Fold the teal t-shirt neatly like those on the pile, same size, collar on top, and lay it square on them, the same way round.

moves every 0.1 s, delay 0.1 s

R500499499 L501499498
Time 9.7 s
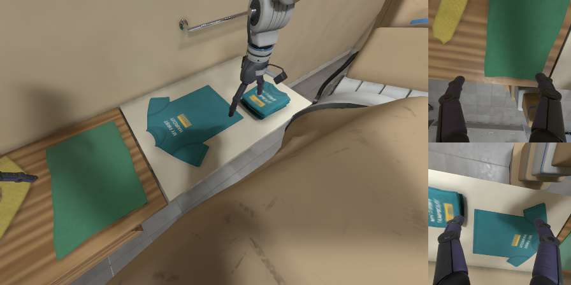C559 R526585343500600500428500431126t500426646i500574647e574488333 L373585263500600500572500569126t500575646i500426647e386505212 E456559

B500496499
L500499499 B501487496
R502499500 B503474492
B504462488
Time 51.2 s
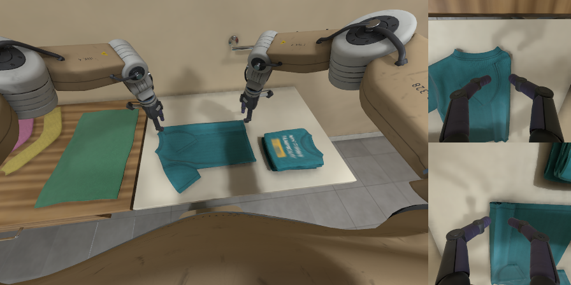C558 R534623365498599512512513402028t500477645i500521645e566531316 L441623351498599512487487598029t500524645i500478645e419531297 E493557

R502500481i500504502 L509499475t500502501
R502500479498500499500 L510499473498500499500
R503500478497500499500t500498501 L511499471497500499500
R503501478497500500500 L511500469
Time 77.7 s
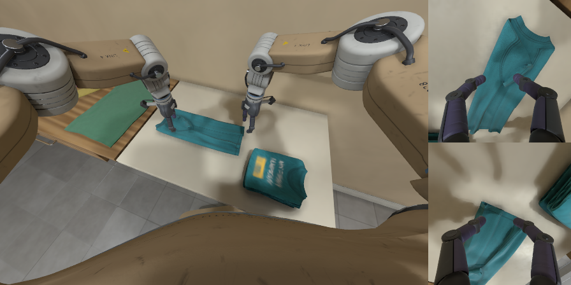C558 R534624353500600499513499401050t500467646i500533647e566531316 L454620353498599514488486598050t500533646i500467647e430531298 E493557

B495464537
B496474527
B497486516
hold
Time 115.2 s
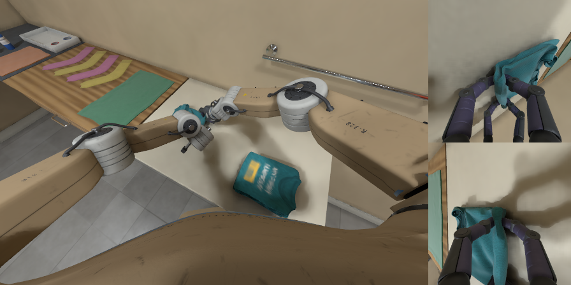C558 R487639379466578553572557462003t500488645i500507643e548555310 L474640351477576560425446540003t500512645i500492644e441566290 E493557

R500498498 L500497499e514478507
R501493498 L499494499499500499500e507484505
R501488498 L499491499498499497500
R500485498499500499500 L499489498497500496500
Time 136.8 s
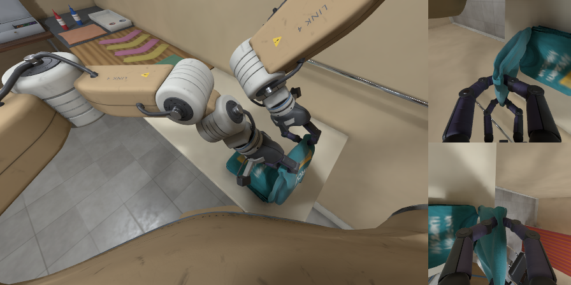C557 R565588309567571480555434449002t500491644i500509645e545495299 L544587287573568490445567551003t500510644i500491645e438537298 E493557

R492502505502500502500e499505504 L492503505503500503500
R492502505502500502500e502507506 L492502505502500503500
R493502505502500502500e502506505 L493502505502500502500
R494502505502500502500 L493502505502500502500
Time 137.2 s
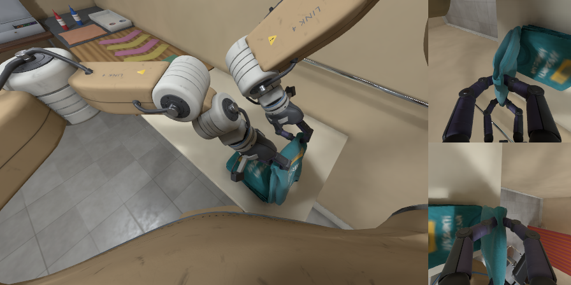C557 R562590312565574482557437447002t500490644i500509645e546497301 L541589290570571492443563553003t500510644i500491645e437536298 E493557

R494502504502500502500 L493502504
R494502504502500502500 L494502504501500502500
R494501503502500502500 L495502503502500502500
R495501503 L495501503
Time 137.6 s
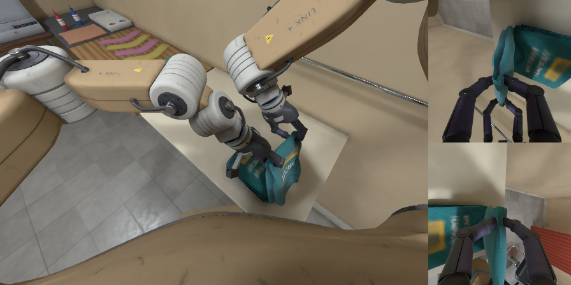C558 R559591314563576484559440446002t500490644i500509645e545498302 L538590292568573494441560554003t500510644i500491645e436535298 E493557

R496501502502499501500 L495501503501500501500
R498500501 L497500501501500501500
R499499499
hold
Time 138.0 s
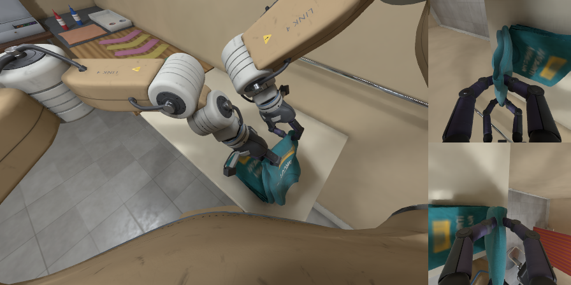C557 R558592315562577485560441445002t500490644i500509645e545498302 L537591293567574495440558555003t500510644i500491645e435534298 E493557

hold
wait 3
R498500501500501501500 L497501501
R496502503501501501500 L495503503501500501500
R495504503502500502500 L494504504502500502500
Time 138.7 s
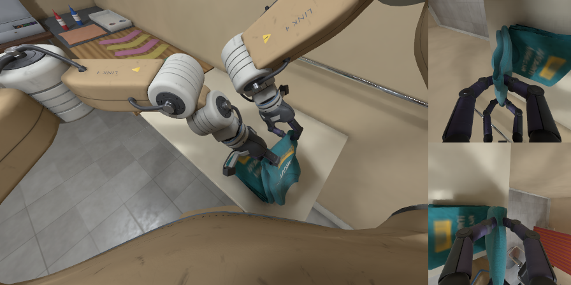C557 R557593316561577485560442444002t500490644i500509645e545499302 L536592294567574495440558555003t500510644i500491645e435535298 E493557

R494505504502499502500 L493504504502500502500
R493505504502500502500 L493505505502500502500
R493505505503500503500 L493506505503500503500
R493506506503500503500 L493507505503500503500
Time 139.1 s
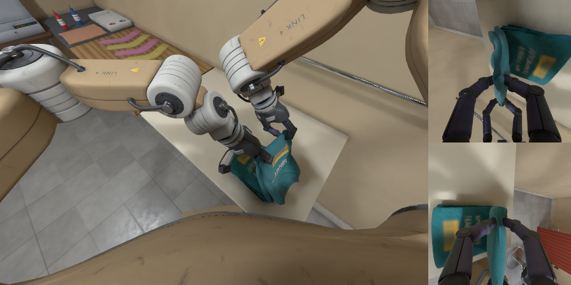C558 R554596319559580488562446443002t500490644i500509645e545500303 L533595297564577498438554557003t500510644i500491645e434534298 E493557

R492508506503500503500 L492508505503500503500
R492509506503500503500 L491509506503500503500
R492508506503500503500 L491509507503500503500
R492509505503500503500e503512507 L492509507503499503500e498498500
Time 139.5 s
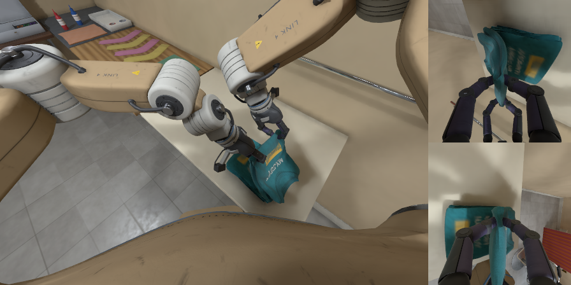C558 R551600322555583491564451441002t500490644i500509645e544503304 L530599300561579501436549560003t500510644i500491645e433535298 E493557

R492510506504499504500e504513508 L491511506503499503500
R492510506504499504500 L492511506503500503500
R492510506503500503500 L492511506503500504500
R492511505503500503500 L492511506503500504500
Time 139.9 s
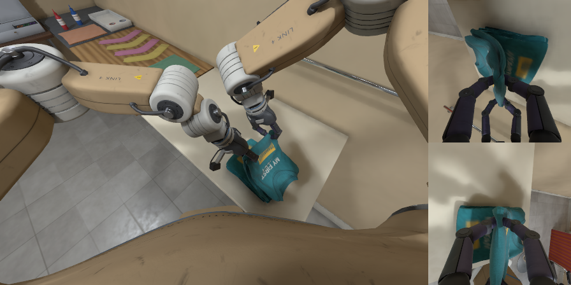C558 R547605325551586495566457439002t500490645i500509645e545507306 L526604303557582505433543561003t500510644i500491645e433535298 E493557

R493511505504500504500 L492512506504500503500
R493511505503500504500t500523487 L493512505504500503500
R493511505503500503500 L493512504503500503500
R494511505503500503500e503514506 L493512505503500503500
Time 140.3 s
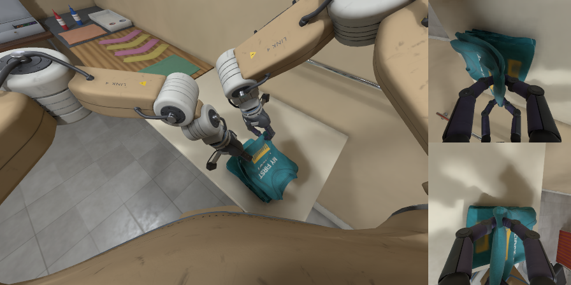C558 R544611328547588499568463437002t500490645i500509645e545511308 L523610306553584508432536563003t500510644i500491645e433536298 E493557

R495511504503500503500e504516507 L494511505503500503500
R495510503503500502500 L495510504
R495510503502500502500 L495510503502500502500
R495509503502499502500 L495510502502500502500
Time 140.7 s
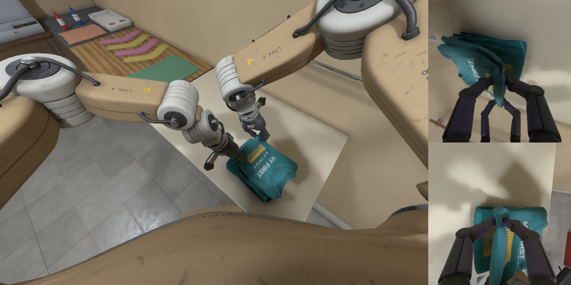C558 R542616330544590501569467435002t500490645i500509645e546516310 L520616309550586511431532565002t500510644i500491645e433538298 E493557

R496508502502499502500 L495509502502500502500
R496508501502500502500 L496508502
R497506502 L497506502501499501500
R498503501501500501500 L498503501
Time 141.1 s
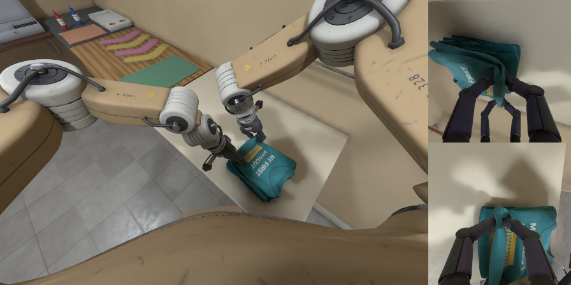C558 R540620332542591504570470435002t500490645i500509645e545518310 L519620310548587513430530565002t500510644i500491644e433540298 E493557

hold
hold
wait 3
R501498499
hold
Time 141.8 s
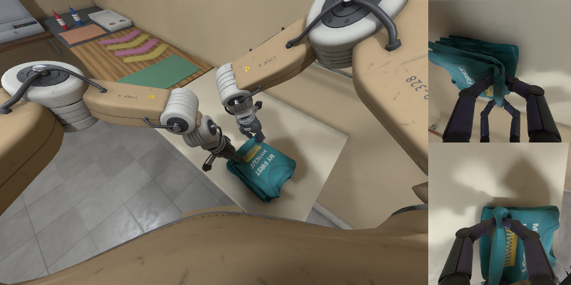C558 R540620332541591504570471435002t500490645i500509645e546519310 L518620310548587513430529565002t500510644i500491644e434541298 E493557

hold
hold
R499502500498500498500 L499501499498501498500
R497504502496500496500 L498504500496501496500
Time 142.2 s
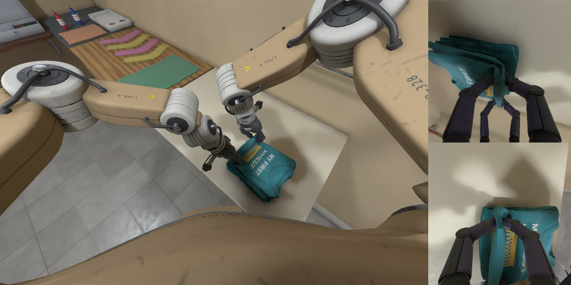C557 R540621332542591503570469435002t500490645i500509645e544520310 L518620310549586512430531565002t500510644i500491645e432541298 E493557

R496505503496500495500 L495506502495500494500
R495505503497500495500 L495506503495500494500
R495504503497500496500e482521495 L495505503496500495500
R496504502497500497500e485521496 L496503503496500495500
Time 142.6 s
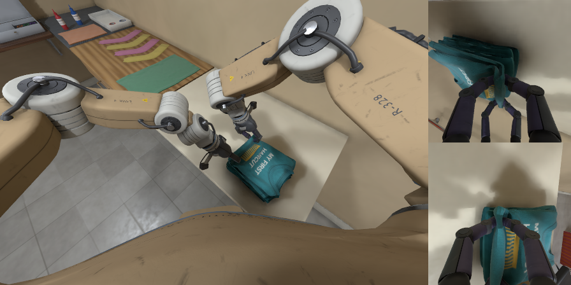C558 R538623334549587497567460437002t500490645i500509645e536527308 L517623312556583506433541562003t500510644i500491645e427546297 E493557

Re490515496 L497503502496500496500
L497502501497500497500
L498501500
hold
